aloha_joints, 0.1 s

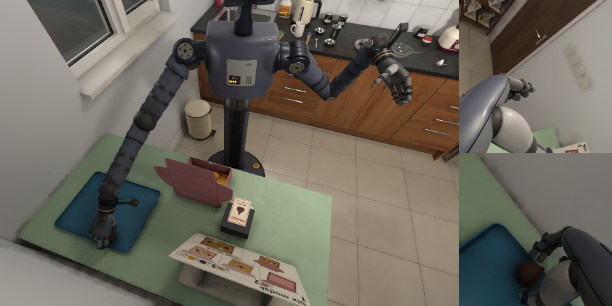R joints 45 34 -26 35 42 -33 -12, 692 -524 30, 11 -18 -98, 99 -8 12, 47, tips 15 15 124, 24 78 126, 7 78 125, -10 40 66, -21 39 59. L joints -16 44 90 131 83 -91 92, 310 511 502, 85 -50 -18, -45 -86 25, 96, tips 15 12 123, 21 -106 124, 4 -106 125, -13 -107 122, -28 -104 102. Torso joints 831. Base. Camera 934 -46 970, -59 1 -81, -2 100 2
[-0.275, 0.760, 1.566, 2.287, 1.449, -1.581, 1.611, 1.00, 0.015, 0.012, 0.123, 0.021, -0.106, 0.124, 0.004, -0.106, 0.125, -0.013, -0.107, 0.122, -0.028, -0.104, 0.102, 0.791, 0.601, -0.462, 0.615, 0.730, -0.576, -0.203, 0.49, 0.015, 0.015, 0.124, 0.024, 0.078, 0.126, 0.007, 0.078, 0.125, -0.010, 0.040, 0.066, -0.021, 0.039, 0.059, 0.831, 0.000, 0.000, 0.000]

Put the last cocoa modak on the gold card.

[-0.275, 0.760, 1.566, 2.287, 1.449, -1.581, 1.611, 1.00, 0.015, 0.012, 0.123, 0.021, -0.106, 0.124, 0.004, -0.106, 0.125, -0.013, -0.107, 0.122, -0.028, -0.104, 0.102, 0.791, 0.601, -0.462, 0.615, 0.731, -0.576, -0.204, 0.39, 0.015, 0.020, 0.124, 0.024, 0.072, 0.126, 0.007, 0.073, 0.125, -0.010, 0.040, 0.066, -0.021, 0.039, 0.059, 0.831, 0.000, 0.000, 0.000]
